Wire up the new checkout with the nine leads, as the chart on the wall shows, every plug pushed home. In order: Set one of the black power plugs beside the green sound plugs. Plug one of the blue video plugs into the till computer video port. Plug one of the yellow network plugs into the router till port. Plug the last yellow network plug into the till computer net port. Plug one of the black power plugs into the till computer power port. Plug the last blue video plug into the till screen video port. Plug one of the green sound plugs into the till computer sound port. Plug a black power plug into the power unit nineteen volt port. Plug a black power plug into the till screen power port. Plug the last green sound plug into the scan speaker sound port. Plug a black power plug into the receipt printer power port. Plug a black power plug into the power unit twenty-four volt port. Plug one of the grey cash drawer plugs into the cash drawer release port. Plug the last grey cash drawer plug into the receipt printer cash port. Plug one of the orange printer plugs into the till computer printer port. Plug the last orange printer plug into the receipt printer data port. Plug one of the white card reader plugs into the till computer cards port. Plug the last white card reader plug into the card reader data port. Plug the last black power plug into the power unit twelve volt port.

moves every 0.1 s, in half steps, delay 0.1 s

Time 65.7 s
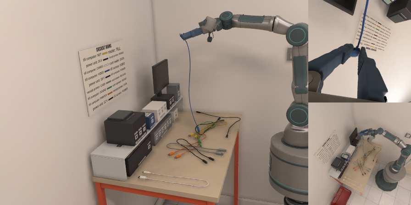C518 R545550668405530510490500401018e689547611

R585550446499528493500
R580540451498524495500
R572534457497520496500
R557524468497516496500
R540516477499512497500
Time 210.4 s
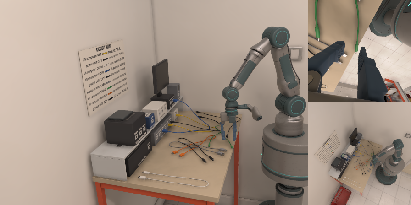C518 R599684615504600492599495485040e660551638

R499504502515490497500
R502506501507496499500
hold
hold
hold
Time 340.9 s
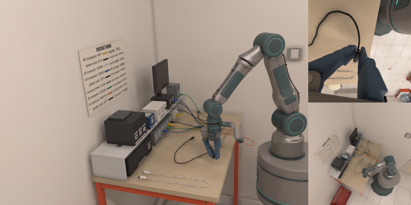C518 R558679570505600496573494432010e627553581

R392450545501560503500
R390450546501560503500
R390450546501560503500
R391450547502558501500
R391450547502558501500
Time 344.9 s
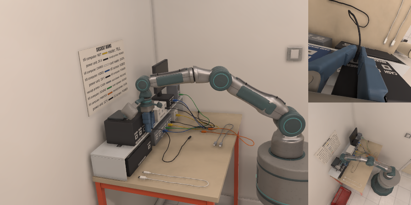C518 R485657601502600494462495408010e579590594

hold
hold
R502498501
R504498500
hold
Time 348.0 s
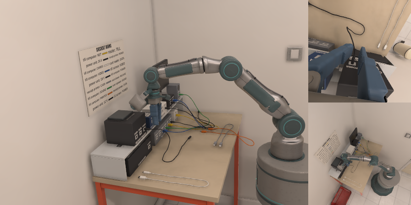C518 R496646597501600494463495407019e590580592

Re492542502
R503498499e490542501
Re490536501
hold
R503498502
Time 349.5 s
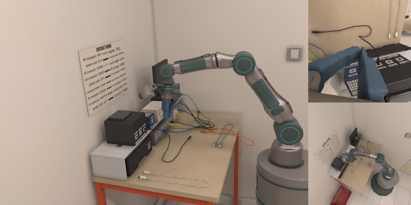C518 R515646619485598488417481448002e613572599

R567496581496560511500
R567496581498560512500
R567498581500560512500
R565502577500560512500
R560514572502558513500
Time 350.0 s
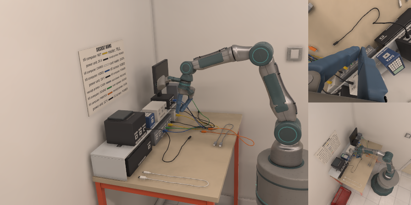C518 R531646638470595496405470494002e633564599

R551538560503556511500
R540562547504552509500
R526588535505546507500
R520604525507542508500
R515610518508538507500
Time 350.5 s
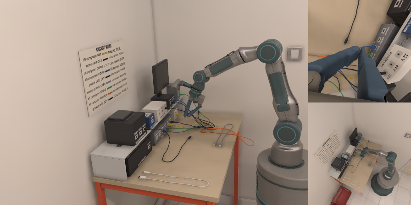C518 R540665650463592514415461535002e638562599

R514602512506532506532
R508580507503520502500
R505552503502512501500
R503524502
hold
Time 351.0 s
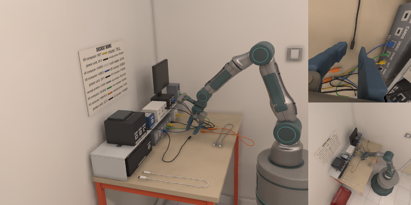C518 R542683652464590523424457549034e631565602

hold
R501498498
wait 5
R501498498
hold
hold
hold
R501506498502500501479
R499516497
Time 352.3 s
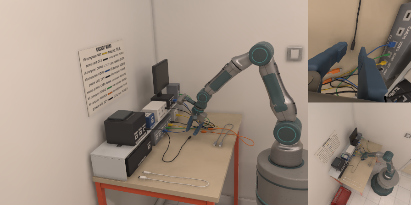C518 R542683652464590523424457548034e630565602

R498532499
R496542500
R498540499
R498530499
R501520498
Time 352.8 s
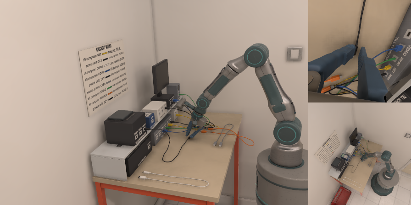C518 R541692652464590523424457548013e624568605

R503518499
R503512499
R500510500
hold
hold
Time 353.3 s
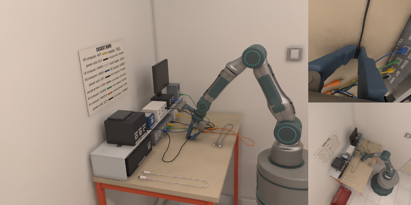C518 R541695652464590523424457548012e623568606

hold
R499510502501500503496
hold
hold
R500506500
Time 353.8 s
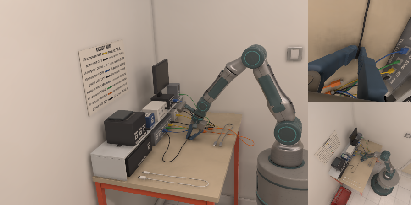C518 R541695652463590523424457548008e623569606

R500506500500500500500
hold
hold
hold
hold
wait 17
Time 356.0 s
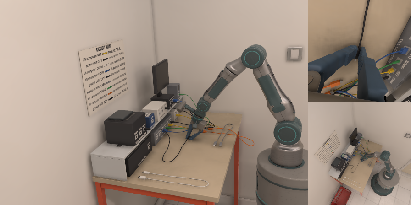C518 R541695652463590523424456548008e623568606

hold
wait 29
R505488496498496499500
R508468493499490497500
R515432485497474496500
R523406476498460495500
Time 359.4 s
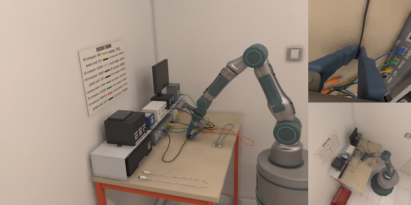C518 R543686650463591518417459538008e628566604

R526398469497446496500
R529406464497436496500
R530420462497432496500
R532430458497432496500
R536442456499432497500
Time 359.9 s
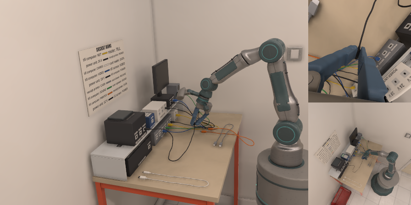C518 R551665640463593496408463487008e644561597

R537452454499430497500
R535460453499430497500
R535464453499432497500
R538464452500432496500
R538464452500432496500
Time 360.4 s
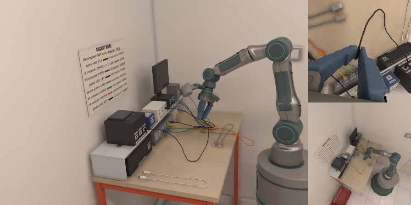C518 R560656629474594477432465436008e649560594

R537468454499430497500
R537474454499430497500
R538482452499432497500
R537492450499432497500
R536498451498432499500
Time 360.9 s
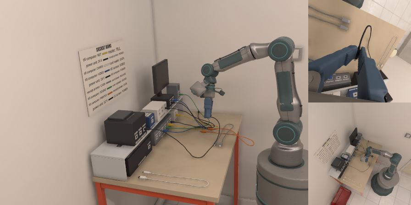C518 R568651618491594468476466409008e650560592

R538502452498430499500
R538502452498432499500
R536504451499432497500
R534508450499432497500
R532514451498432499500
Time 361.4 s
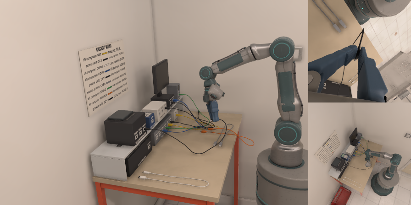C518 R577653604515594469539466414008e650560590

R526526448497434498500
R522540444496434495500
R515554440494436494500
R510558441496442495500
R497548455497462496500
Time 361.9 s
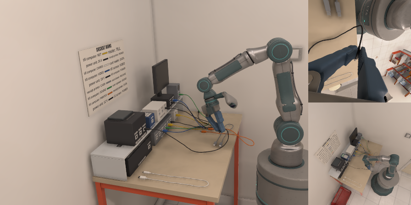C518 R581665591532593479575462446008e643560589

R486528472500488500500
R470504497503522506500
R458486513506548510500
R451476526509562512500
R449476529509566512500
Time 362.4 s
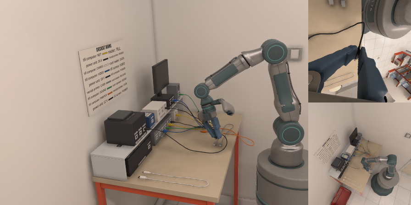C518 R572666590523595477564468430008e640561589

R449474529512566511500
R449474531514566508500
R449474529515566506500
R449474531515566506500
R451474530516566504500
